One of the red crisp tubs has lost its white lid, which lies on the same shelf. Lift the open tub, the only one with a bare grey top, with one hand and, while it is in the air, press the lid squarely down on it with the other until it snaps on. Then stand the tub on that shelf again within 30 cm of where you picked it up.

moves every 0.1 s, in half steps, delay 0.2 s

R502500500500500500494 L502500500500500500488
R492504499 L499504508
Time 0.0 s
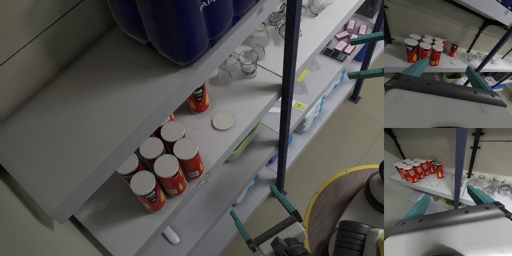C557 R584734447413540527523484596110e662717344 L500734338458529586588491546110e616719288

R478512498498498498500 L494510523498500500500
R457522496496494498500 L489518547
R435534495496490496500 L483528570496502500500
R419544492496490496500 L481536586494502501500
R411548491494490497500 L477540595
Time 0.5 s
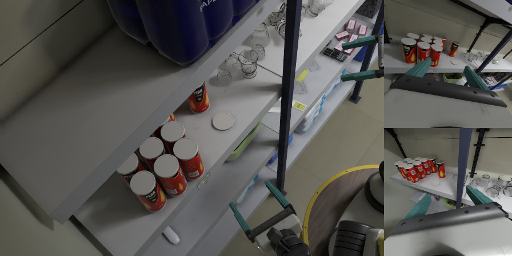C557 R578738447412542524520486597104e662716346 L498737346459530586589492546098e615718289

R409550491494488497500 L477540595496500500500
R409550493494488497500 L478540597494502501500
R409548495494490497500 L478540597494502501500
R409546495496492496500 L478542597494502501500
R409546493496492496500 L477540595496500500500
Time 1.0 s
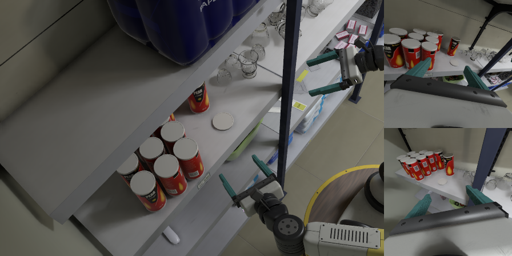C557 R553752445412547512509491599104e657710360 L491748372460535585589494544098e605713291

R409546495496492498500 L478540597496500500500
R407546497496494498500 L478540597494502501500
R407544497498494498500 L478538597494502501500
R409544497498494498500 L475536595496500500500
R409544497498494498500 L473534595496500500500
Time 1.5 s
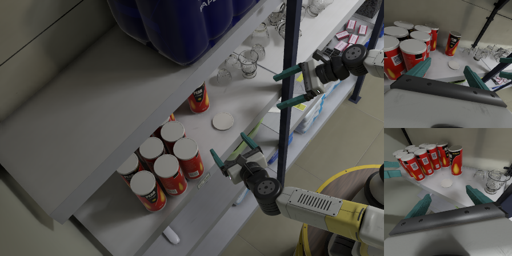C557 R526765444413550503501495600104e646705380 L485760399461540583590497543098e585707297

R409544499496494498500 L471532595496502500500
R409544499496494498500 L470528598496502500500
R411542499498496500500 L466524598
R417540498498496500500 L464520596498500502500
R434532499498496500500 L463518592498500502500
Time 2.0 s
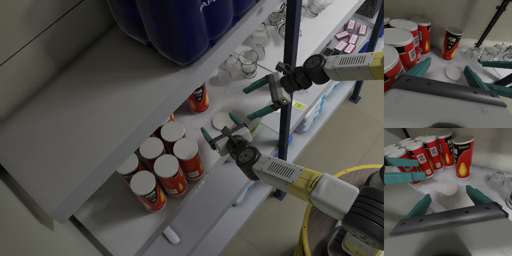C557 R501778444415552497495499600104e628704400 L476769426463544582591498542098e563704312

R454520499498496500500 L463514588498500500500
R478508498 L469508571498500500500
R494502499 L477502549
L488498525
hold
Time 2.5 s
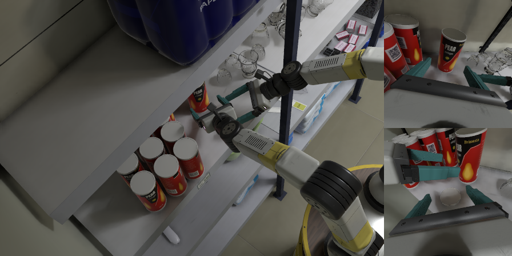C557 R487784444415552493492500600104e614708410 L466774449463546581591500542098e545707330

L500498500
hold
hold
hold
hold
hold
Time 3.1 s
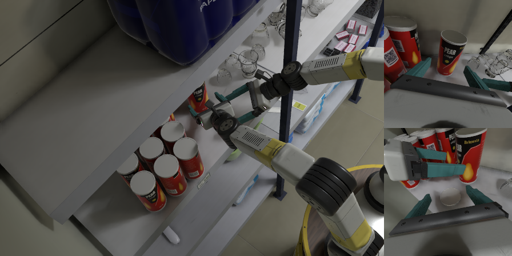C557 R487784444415552493492500600104e614708411 L465774451462545581591500542098e543708333

hold
R504498498 L504496498
R504498496 L504496496
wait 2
R500500498 L502500500
R492508499 L499506508
R480518498 L494512519
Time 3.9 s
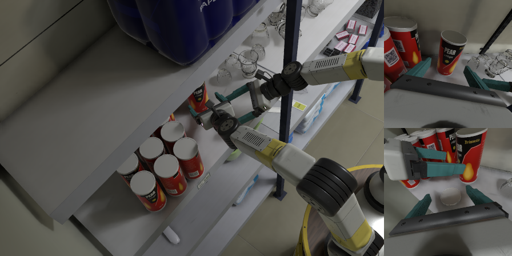C557 R487784443415552493492500600104e614708410 L465774451462545581591500542098e543708333

R466534497 L485522534
R461546494 L480526544
R471544495 L477522551
R488532497502500500472 L479510550
R500518498 L484500540
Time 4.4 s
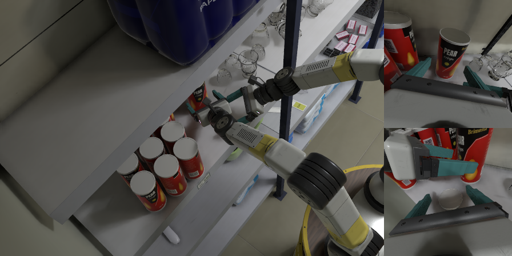C557 R480792443415552493492500600104e607711415 L462779458463546581591500542098e537711339

L488496525500500500475
L493496513
R502500498 L499498506
hold
hold
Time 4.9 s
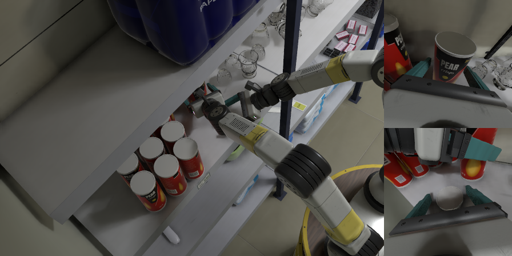C557 R478796443415552494492499600091e605712418 L458780468463546581591500542098e532715347

hold
hold
hold
hold
L502482498500500500497
L504464496
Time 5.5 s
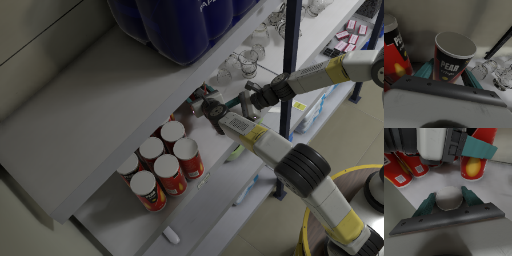C557 R478796443415552494492499600079e605712418 L457780468463546581591500542075e532715347

L507438491
L512428479
L525444449
L536474418
L540490401
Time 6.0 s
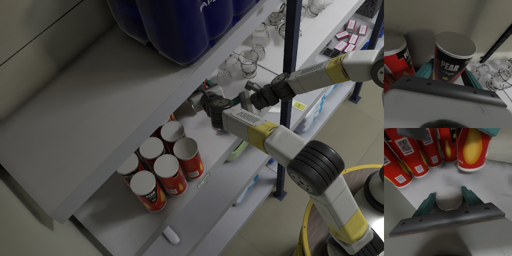C557 R478796443415552494492499600079e605712418 L459767465463546581591500542075e540712347

L544498399
L544500399
R502498500 L542502399500500500500
R502484500 L540502397
R502462498 L538502400
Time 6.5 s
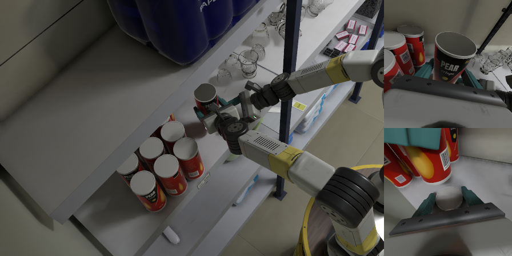C557 R478796443415552494492499600079e604712418 L471765436462545581591500542075e555704321

R502436498 L538500404
R502414498 L533500410500498500500
R502406498 L527502433
R502402498 L518502456
R506402499498498500500 L508502479
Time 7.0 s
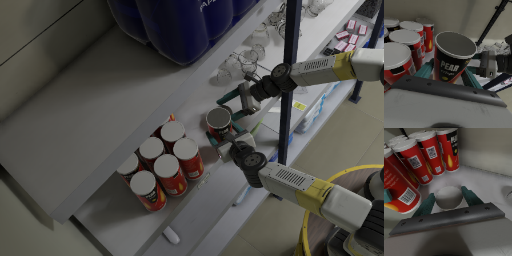C557 R479781442415553494492499600079e608710413 L480765413461545581590500543075e567704305

R514402501
R536408500
R558416496 L504498498
R561426468500494502500 L504496498
R554436438500490500500
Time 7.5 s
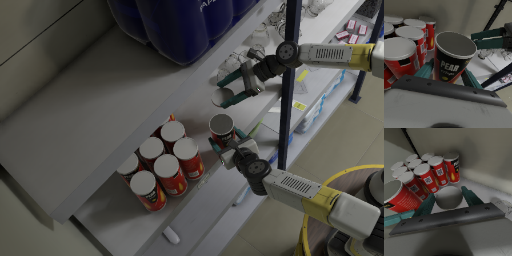C557 R484756443415553493492500600079e616706405 L481766410462545580590500543075e571705301

R537444414502486500500
R524452403502484500500
R518458402500484500500
R517460410500486500500
R515468430500490500500
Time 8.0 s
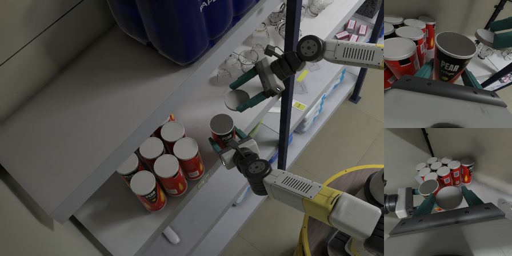C557 R495740423416552484481499598079e630704396 L481766410462545580590500543075e571705301

R511478453500494500500
R506488475498496500500
hold
hold
hold
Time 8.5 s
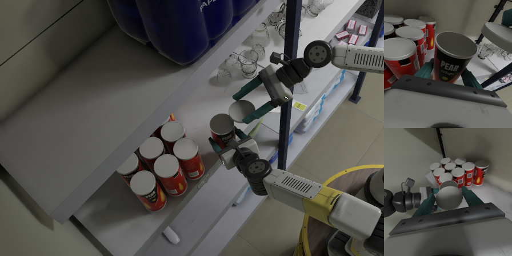C557 R497734410418552478474500597079e635704392 L481766410462545580590500543075e571705301

hold
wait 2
R492500497502500498500
R477502492501500494500
R459506488503500490500
R446506483505500489500
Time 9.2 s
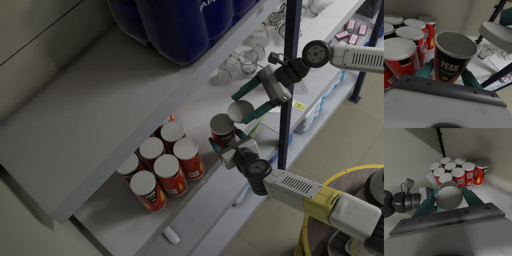C557 R496734410418554478474499597079e634704392 L481766409462545580590500543075e571705301

R440508482505500487500
R444512484503500488500
R461518488503500492500
R481520492502500496500
R496516496
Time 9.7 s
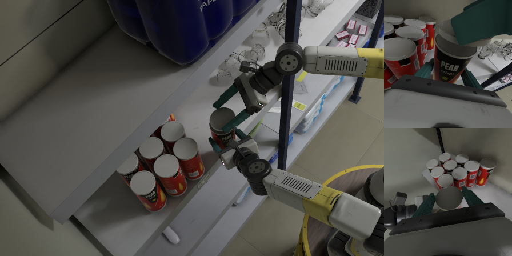C557 R481738406425563480474499597079e618704398 L481766410462545580590500543075e571705301

R504512500
R510506503
R517502504
R514502503500500504500
R508502499499500506500
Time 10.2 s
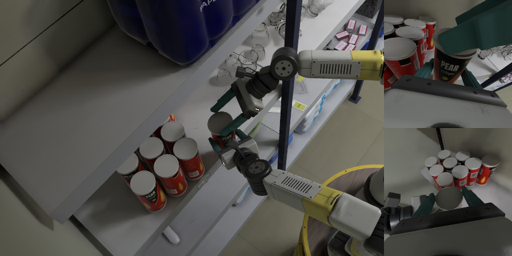C557 R480741406426564480474499597079e616705399 L481766409462545580590500543075e571705301

R506504497497500510500
R504506500495500513500
R504508500497500512500
R502508500497500510500
R502508500
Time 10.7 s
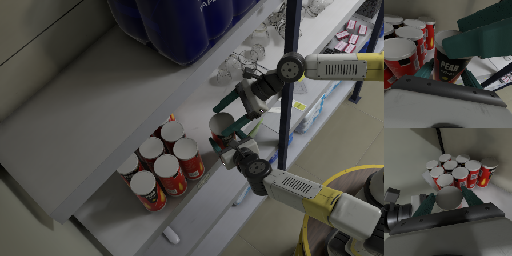C557 R481742406420557479474499597079e620704398 L481766409462545581590500543075e571705301

R502506500
L504494498500500500500
R502506498
hold
hold
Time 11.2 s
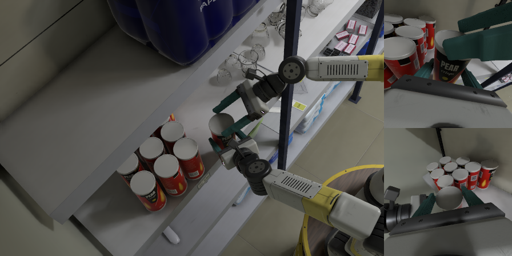C557 R481743406418553478474499597079e622704398 L481766409462546580590500543075e571705301

L502494500500500500497
R502508500
R502512498
R502512498
R502512498 L504494498
R502514498 L504492498502500502497
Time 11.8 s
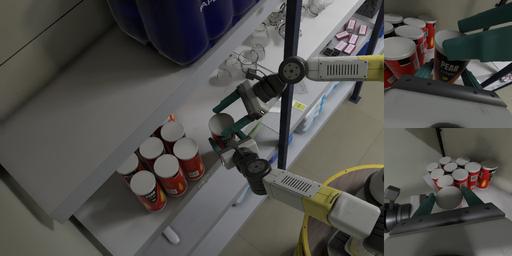C557 R481743406418553479474499597079e622704398 L481767410462546580590500543075e571705302

L504492498502500502497
hold
hold
R502514500500500498504 L504492498500500500494
R502516500
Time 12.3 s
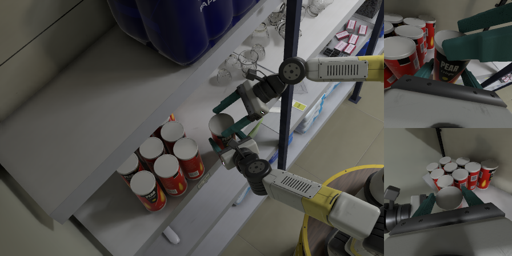C557 R481743406418553479474499597079e622704398 L481767410462546580590500543075e571705302

R502518498
R502520498 L502490498502500502500
R502520498
R502522498
hold
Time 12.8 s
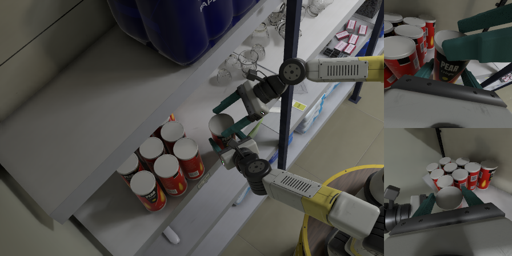C557 R480744406417552479475499597079e622704398 L481767410462546580590500543074e571705302

hold
hold
R504510498
R504500498
R502494498
R502490498
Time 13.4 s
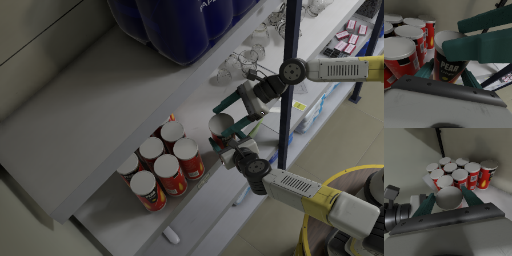C557 R481743406417552479475499597079e622704398 L481766410462546580590500543074e571705302

R502492500 L504500498
hold
R504494500500500500500
hold
hold
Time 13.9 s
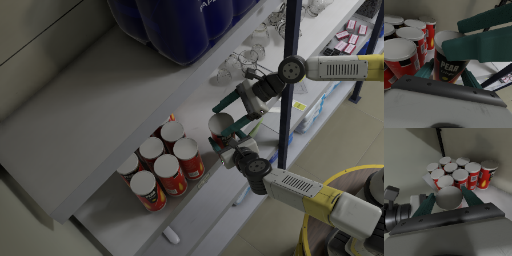C557 R480742406418553479474499597079e622704398 L481765410462546580590500543074e571705301

R502494500500500500519
hold
hold
R504496500
hold
hold
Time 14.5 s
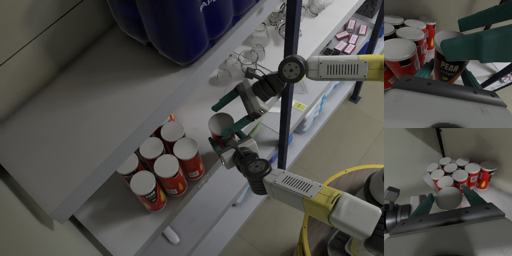C557 R480741406418553479474499597097e622704398 L481765409462546580590500543074e571705301

R504498500
R510488501
R521476504
R543472510
R566474515 L502498502
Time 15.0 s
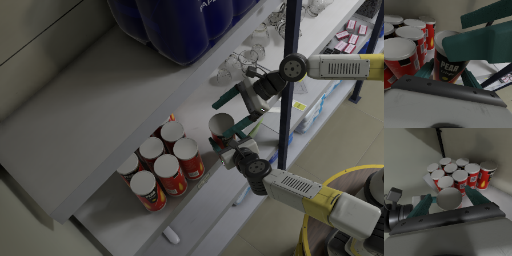C557 R482740406418553479474499597098e622704397 L481766409462546580590500543074e571705301

R584480518 L501502512500502500500
R593488521 L499506528500506500500
R591492523 L497512553500510502500
R582494520 L495516571500514502500
R562496514 L494520583500516502500
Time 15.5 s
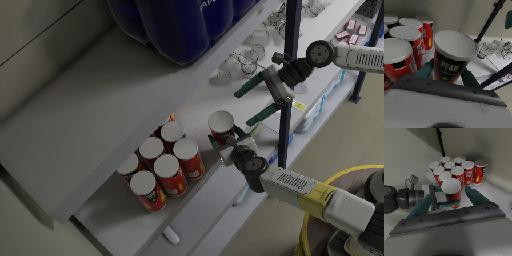C557 R501735411418553479475499597098e636704391 L480767414464546581592500540074e569705304

R541498508 L493522585500516500500
R521498504 L494528577500514500500
R508498499 L496534559500512502500
L499534534
L501528512502502500500
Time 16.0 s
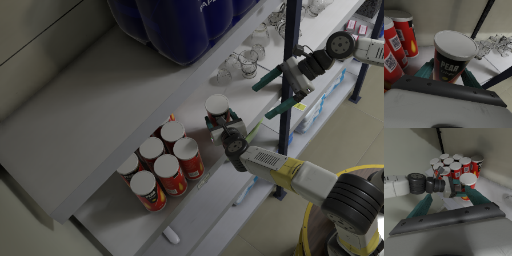C557 R513734414418553479474499597098e646705386 L478776437477546585597501526074e551705324

L502518500
hold
L502500498
R502500500
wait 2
L504500498500500500526
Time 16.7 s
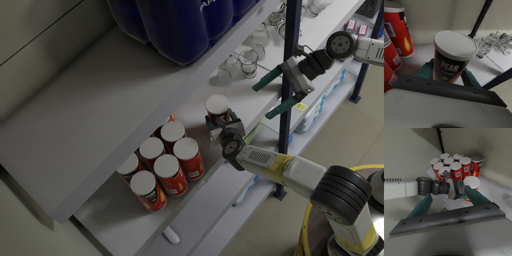C557 R513734414418553479474499597098e646705386 L478780439477546586597500525074e549706327

hold
hold
hold
hold
hold
L502498498
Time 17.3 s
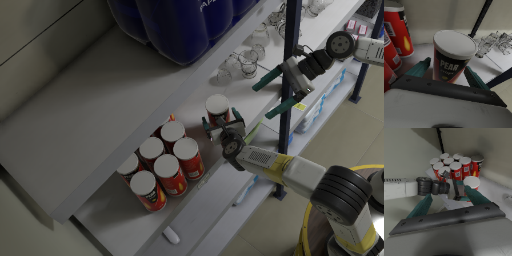C557 R513734414418553479474499597098e646705386 L478780439478546586597500525100e549706327

L505494487
L507490471
L513482452
L518474438
L519464430
R502498498 L519454430
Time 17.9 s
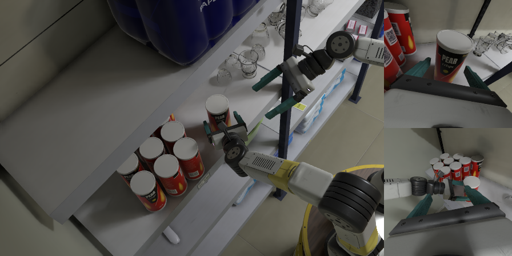C557 R513734414418553479474499597098e646705386 L480778432477546586597500525100e552705322

L518448436
L516448444
L512460459
L507474473
L505486487
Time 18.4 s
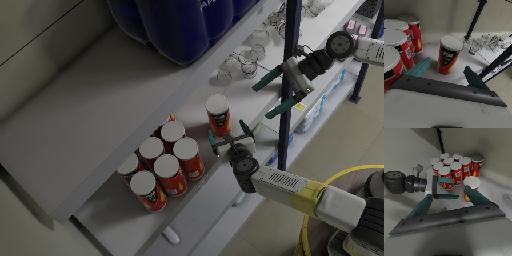C557 R513734414418553479474499597098e646705386 L484765415477545586597500525100e565704307

hold
hold
hold
hold
hold
